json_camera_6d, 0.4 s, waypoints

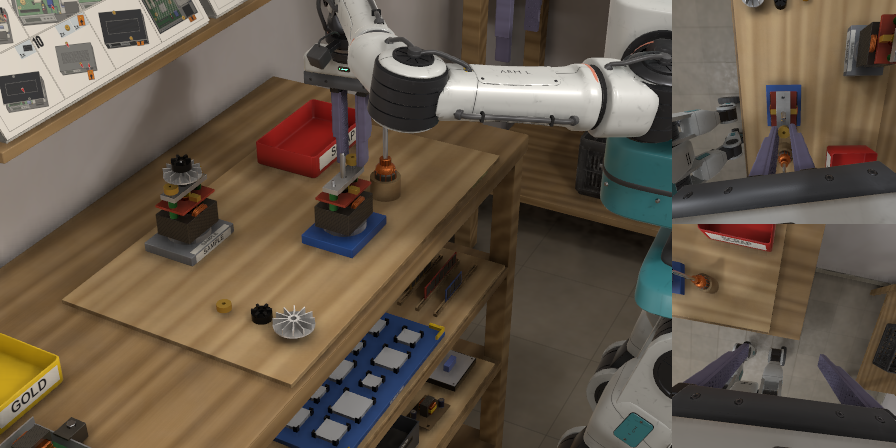R 302 -309 1863, 3 84 54, 46 -49 74, 128. L 25 -104 1690, 3 84 54, -92 -18 33, 20. Base. Camera 955, -3 -84 -54
{"right": {"position": [0.302, -0.309, 1.863], "rotation": [-0.885, -0.230, 0.404, 0.464, -0.487, 0.740], "gripper": 0.128}, "left": {"position": [0.025, -0.104, 1.690], "rotation": [-0.379, 0.507, -0.774, -0.925, -0.181, 0.335], "gripper": 0.020}, "base": [0.000, 0.000, 0.000]}

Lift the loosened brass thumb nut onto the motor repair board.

{"right": {"position": [0.302, -0.309, 1.863], "rotation": [-0.885, -0.230, 0.404, 0.464, -0.487, 0.740], "gripper": 0.128}, "left": {"position": [0.020, -0.144, 1.660], "rotation": [-0.403, 0.502, -0.765, -0.915, -0.194, 0.354], "gripper": 0.010}, "base": [0.000, 0.000, 0.000]}
